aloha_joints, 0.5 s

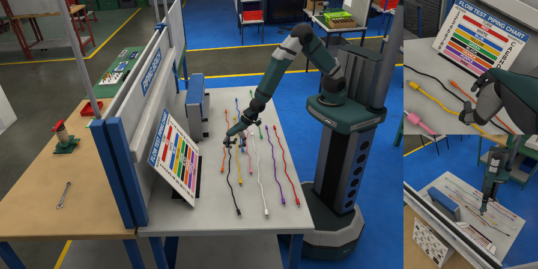R joints 2 32 118 -10 25, 614 6 85, 11 25 -96, 93 -37 1, 16, tips 17 25 106, 17 69 108, 6 43 74. Torso joints 680. Base. Camera 1118 1064 964, -25 -79 -55, -93 36 -9
[0.040, 0.563, 2.059, -0.179, 0.434, 0.17, 0.017, 0.025, 0.106, 0.017, 0.069, 0.108, 0.006, 0.043, 0.074, 0.680, 0.000, 0.000, 0.000]

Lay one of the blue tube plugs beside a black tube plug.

[0.197, 0.493, 2.287, -0.311, 0.345, 0.17, 0.017, 0.025, 0.106, 0.017, 0.069, 0.108, 0.006, 0.043, 0.073, 0.680, 0.000, 0.000, 0.000]
